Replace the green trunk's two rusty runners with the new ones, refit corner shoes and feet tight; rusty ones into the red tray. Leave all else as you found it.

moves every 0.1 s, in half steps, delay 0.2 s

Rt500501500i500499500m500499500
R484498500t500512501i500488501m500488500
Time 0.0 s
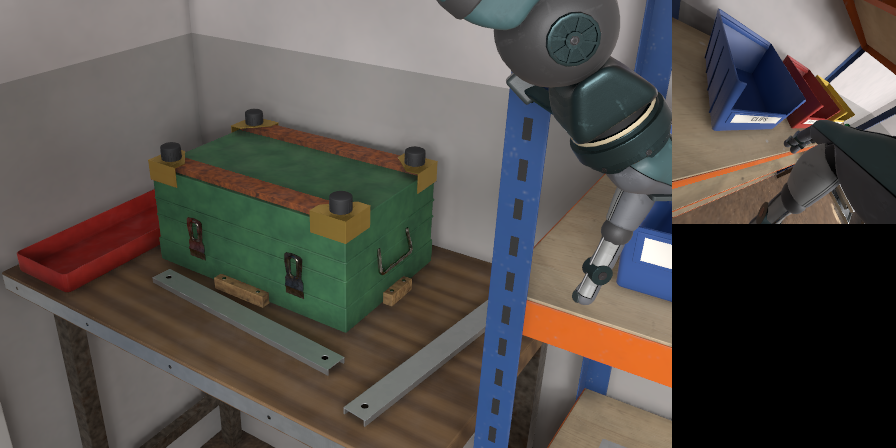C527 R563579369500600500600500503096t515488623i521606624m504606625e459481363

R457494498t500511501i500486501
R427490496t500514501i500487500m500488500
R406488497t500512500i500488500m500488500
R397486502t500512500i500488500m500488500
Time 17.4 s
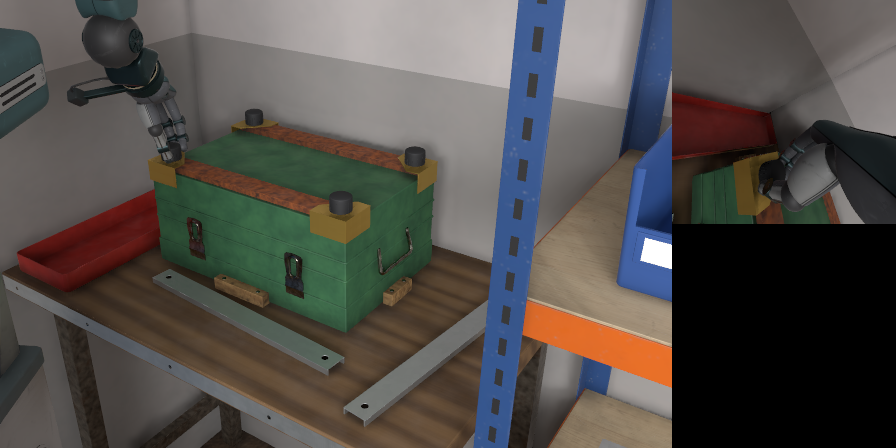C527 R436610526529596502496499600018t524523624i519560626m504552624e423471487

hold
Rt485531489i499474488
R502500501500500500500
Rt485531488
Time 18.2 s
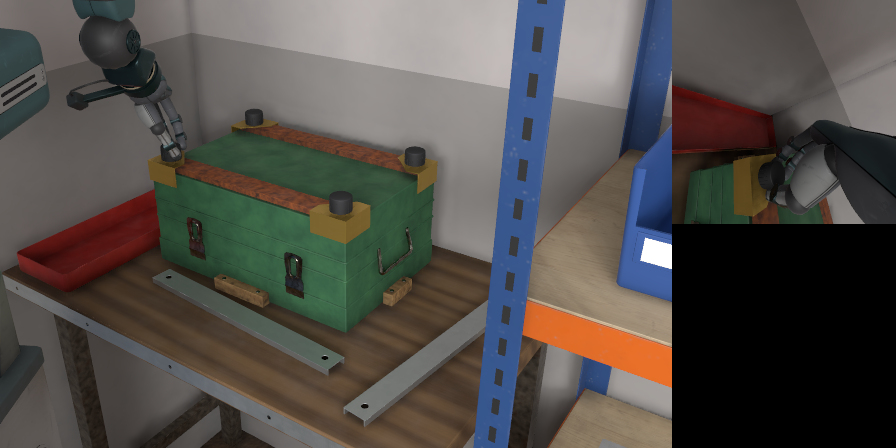C527 R436610527531595504492498600009t502531621i525558625m504552623e422471488

Rt515514496i496477490m500489496
Rt514514496i496476490m501488496
R502504488499502502500t513512496i498477490m502489496
R505506488501512508500t512502500i499490495m501499498
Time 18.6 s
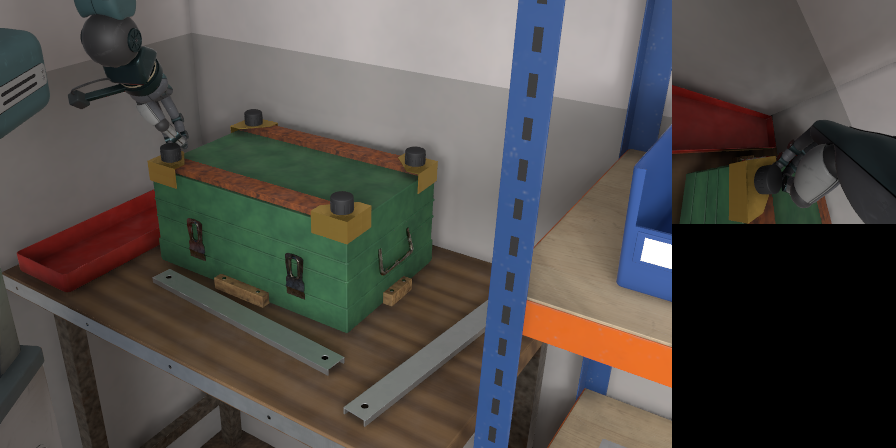C527 R436609528532595504492499600000t504544618i521552626m503552625e422471487

R506508487503522515500t509485504i500510500m500515501
R506508487503528521500t507476505i500519500m499524502
R503508490505530522500t507472507i500521500m500518501
R501508490505530522500t509467507i499514499
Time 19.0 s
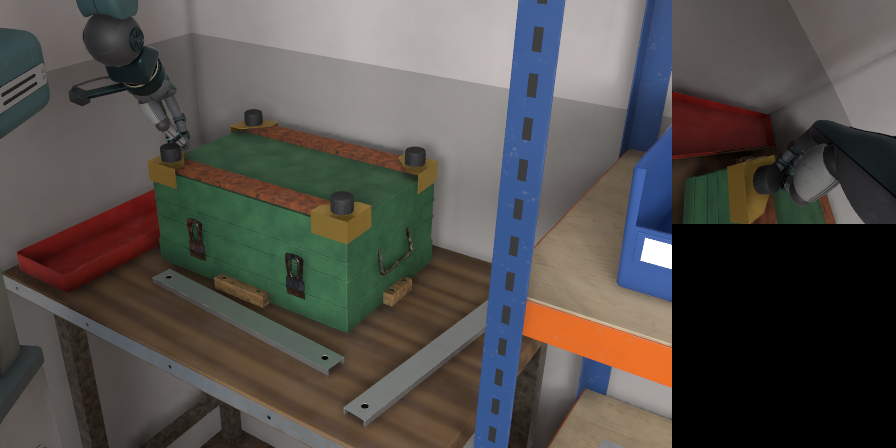C527 R437609528525597503502496600000t506546617i522557626m504560626e424471487

R497508487505530522500t511464507i499505499
R497510485506530524500t514461507m500500499
R495512481506530524500t517460506i500499500
R494514479506530524500t520460505
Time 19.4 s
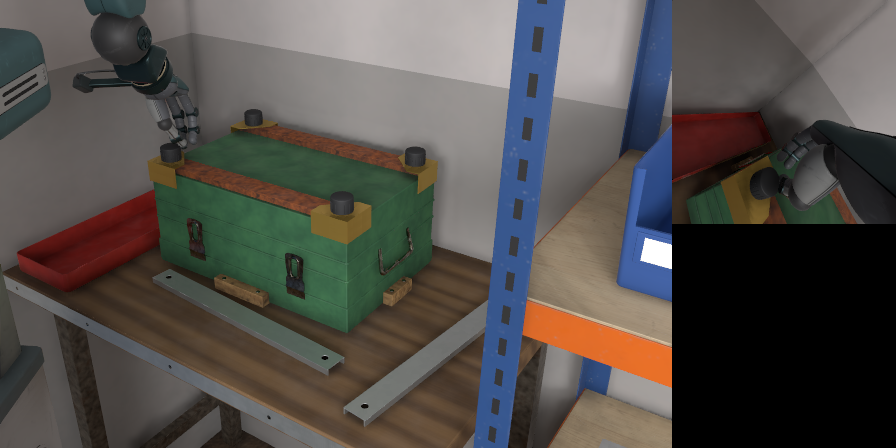C527 R438609529510599505524493597019t507539618i521573625m504574626e425471486

R492516478505532525500t522461504
R493518481505532525500t523461503
R493520484506532524500t524462502
R491520482506532524500t524461502
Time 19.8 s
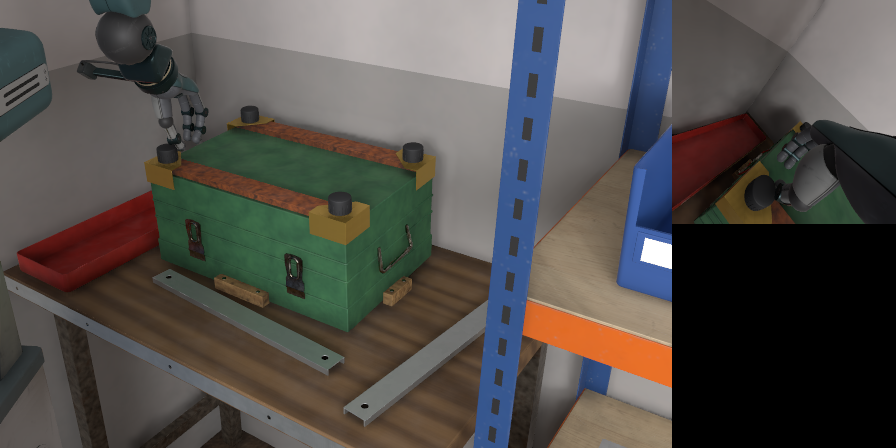C527 R438608528496599510545493589026t508532621i521573625m504573626e426470485

R491520479508532522500t524460501
R491520479506530521500t526458501
R490522481506524518500t518482505i500496501m500494500
R489522483502516510500t514490504i500496500
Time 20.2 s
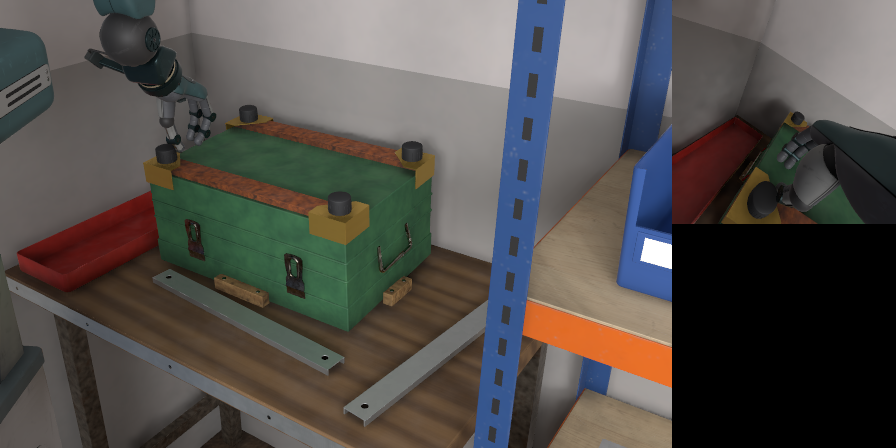C527 R439608528483597517562497578026t503532621i521573625m504573626e427471485

R490522484500508506500t514492504i500495500m500494500
R495520491t513491505i500494500m500494500
R500518494t513490506m500494500
Rt511487508i500495500m500494500
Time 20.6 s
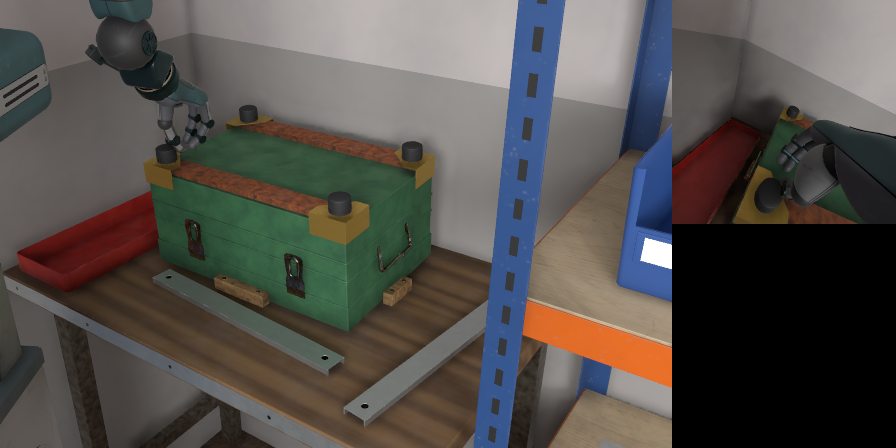C527 R437608527479596520568500573007t503545618i521568625m504567626e428472486

Rt510488507i500494500m500494500
Rt509489507i500494500m500494500
R497512497t509490506i500494499m500494499
Rt509491506i500494500m500493499
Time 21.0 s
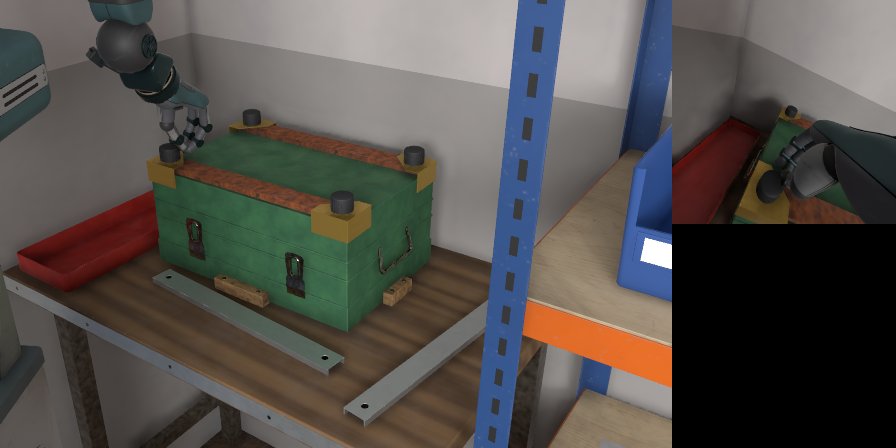C527 R438609526479596520569500573000t506550618i521561626m504560626e428472486

Rt509492505i500495500m500492499
Rt508493505i500495500
R493510499498498499500t508492504i500498499m501495497
R493510499496488492500t509502500i500492497m501491495
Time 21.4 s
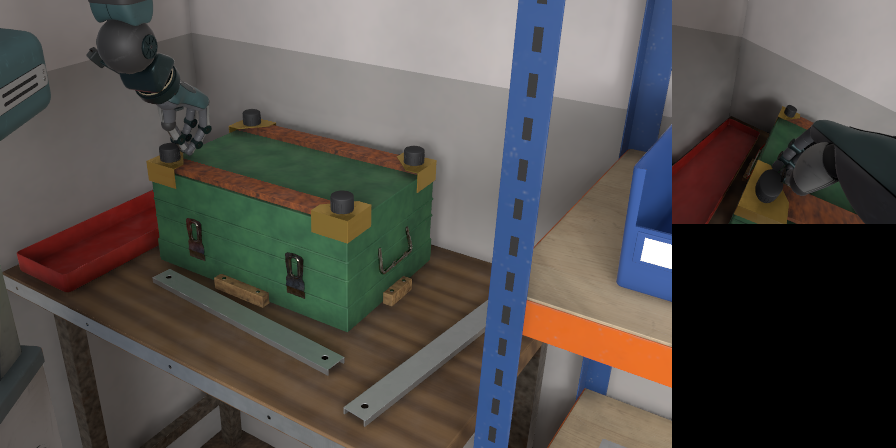C527 R438609526479596520569500572000t507550620i521554626m503558628e428472486

R492510501494480485500t510515494i499484493m501486493
R492508501491476482500t511524486i498477488m501482490
R490506499491474482500m501482491
R491504495493472481500t509521487i496482490
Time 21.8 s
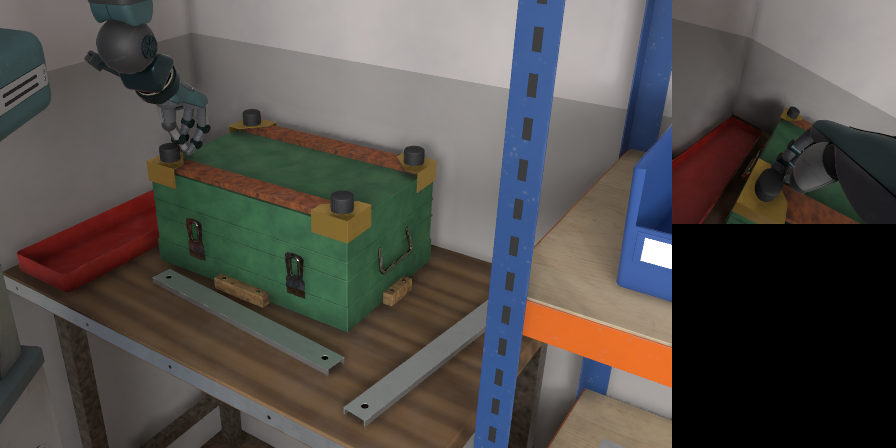C527 R438610527484597516562497578000t509553620i523549624m503558628e428472486

R490504494493472481500t506515490
R490504494491472479500t506515491m503492496
R490504494490472481500m503492496
R491506492490474481500
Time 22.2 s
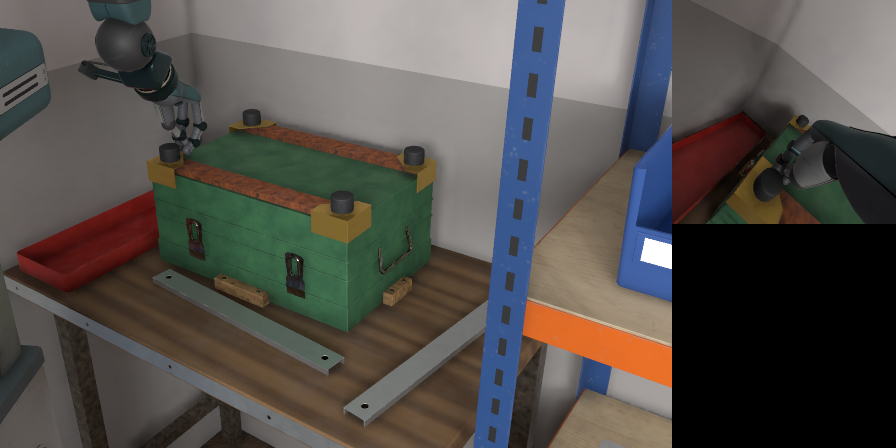C527 R438610527496599510545493589000t513559617i521549624m502548623e426472486

R491506492493474481500i497481490m501491495
R489506491493472481500t504514490i497481490
R489506491490472481500t502508494i498486494m500494497
R489508491490472481500t502500499i499491496m500497499
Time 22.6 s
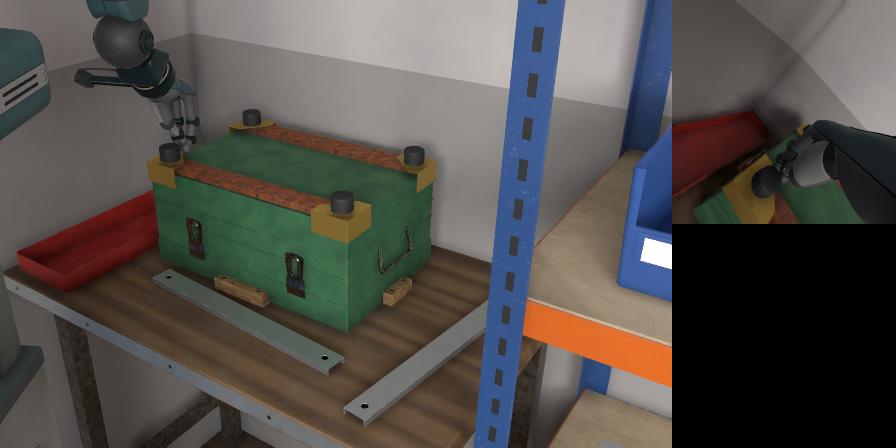C527 R438610528508600505527493596000t514559617i522549624m504549624e425471487

R489506491493472481500t501494502i502495499m500499500
R492506491493472481500t501487505i504500501m501501501
R489508491491474482500t500486504
R488508490491476482500t499487504i501500500
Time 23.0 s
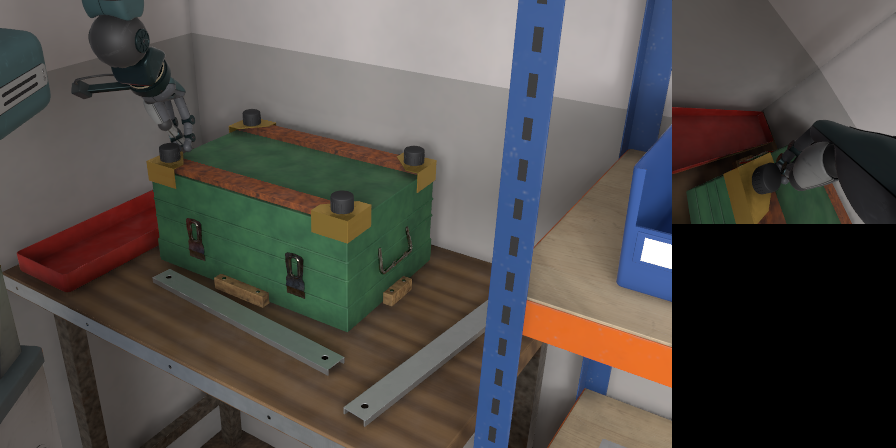C527 R438610528522598503508495600000t514558617i523551625m503549624e424471487

R489508491493480486500t499490504i500498500
R491508489494488492500t501502500i498489496m500498499
Rt503513494i497481491m501494496
Rt504517490i496478488m501492495
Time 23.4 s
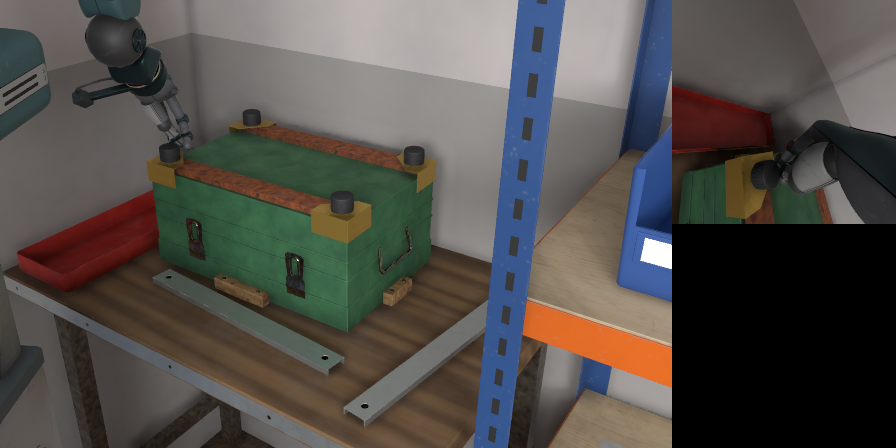C527 R438609528532595504493498600000t514556617i524552626m504548624e423471487

hold
R496502492t506514492m502492495
R495494496t505504498i501486493m502497497
R496484499t504488505i501499498m502503500
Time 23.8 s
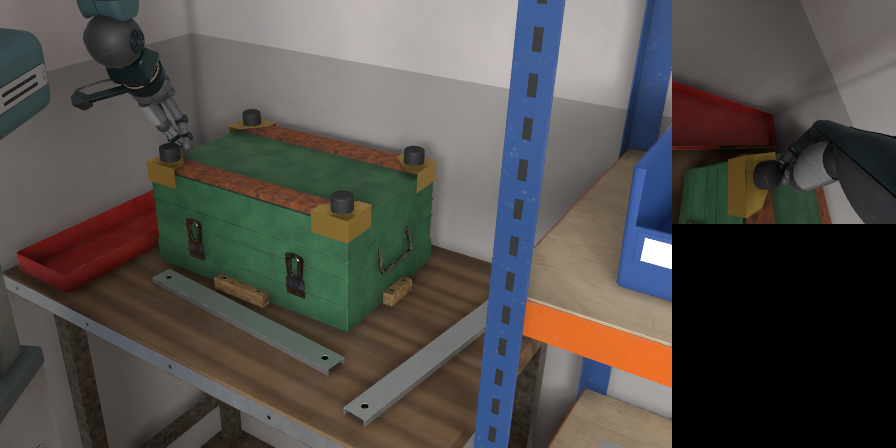C527 R437610528532595503491499600000t512558616i520551625m502548624e423471487

R495476496499502502500t502479508i499505500m501508502
R494470492500508506500t500475508i494510501m500512503
R497476495501518514500t500465507i498518500m500523502
R500490497500526521500t500460506i501523501m500527502
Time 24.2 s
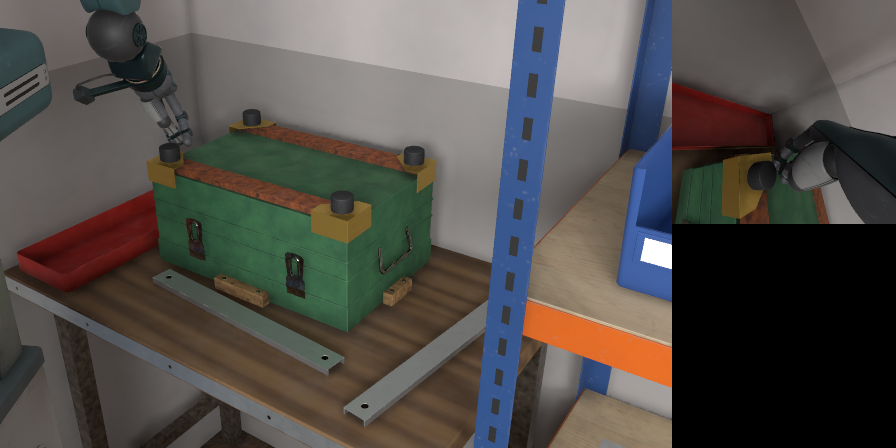C527 R437607528532595503492500600000t515556617i523554625m504549623e422468485

R501496496502530523500t500470504i499518500
R500496494502530523500
R501496493502530523500
R501498493503530521500
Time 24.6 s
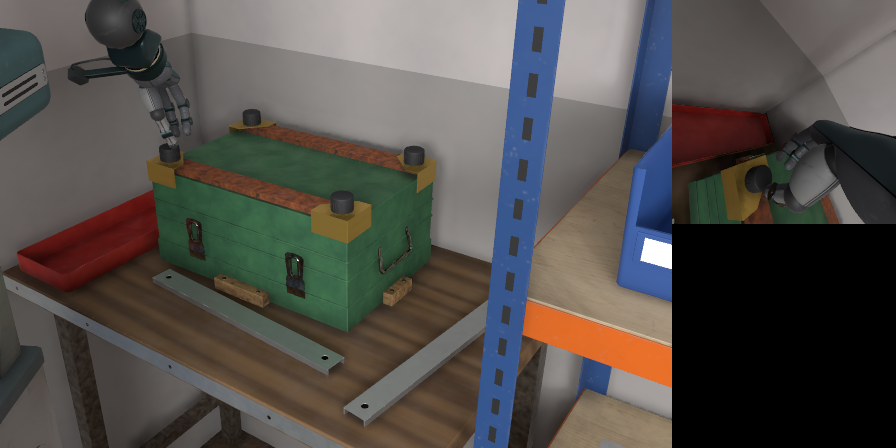C527 R436604527518598499511499599043t515518624i522576626m504575625e423465483

R502498494505528519500
R501498496503522515500
R500498497501512508500
hold
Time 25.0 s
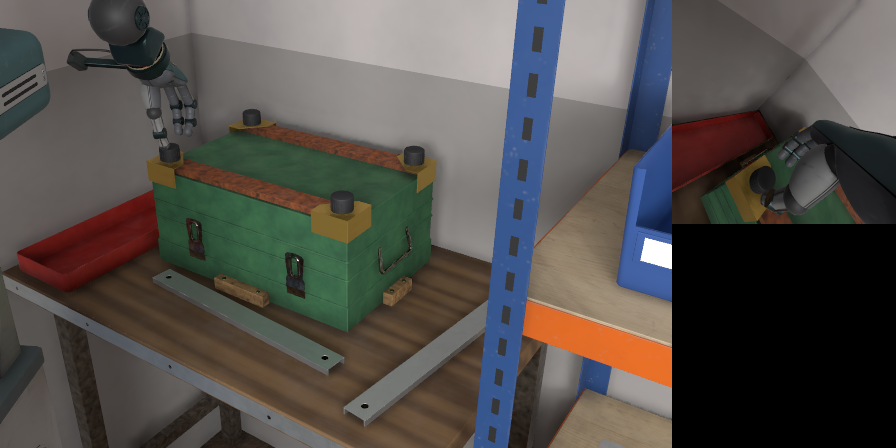C527 R436604525503600500531500595046t515516625i521578625m504577625e424464482

hold
R502500501500500500500
hold
hold
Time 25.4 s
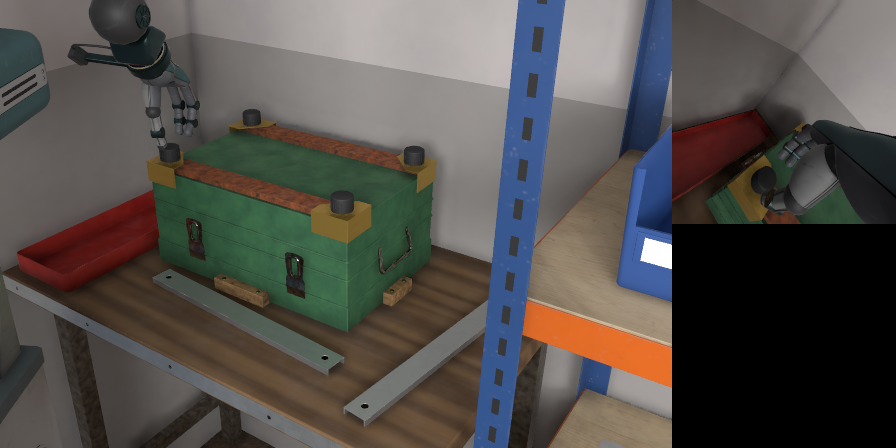C527 R436604525500600500535500594046t515516625i521578625m504577625e424464482

hold
R500502500505512507500t500501500i500499500
R503506500508522515500
R503508500510528516500
R504508501511528517500i500499500
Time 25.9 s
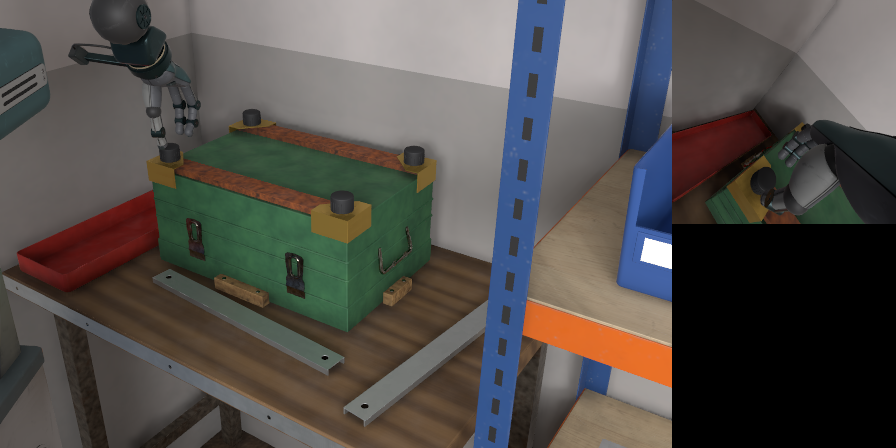C527 R436604525497600502540500592046t515516625i521577625m504577625e424465482

R503510500511530517500
R504510498511530517500
R504510498511526517500
R503514500511524515500
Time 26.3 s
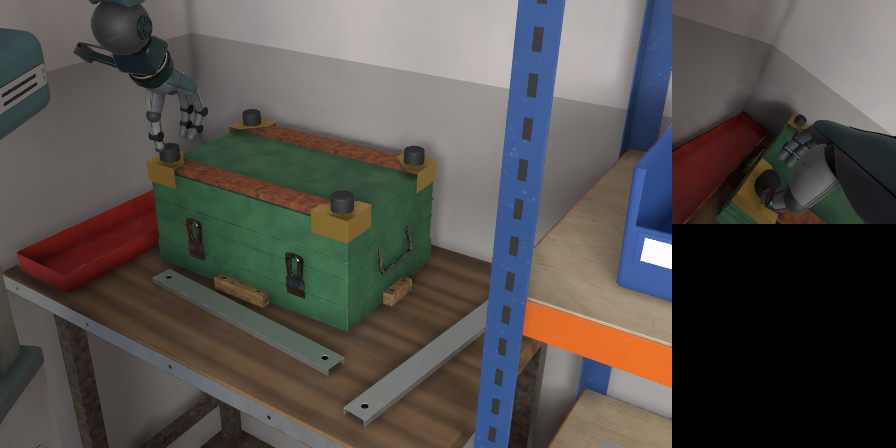C527 R436606526485598511558499582045t515517625i521576625m504577625e426468484

R502520501505514509500
R502524501502506504500
R502516501t501502499
Rt501503499
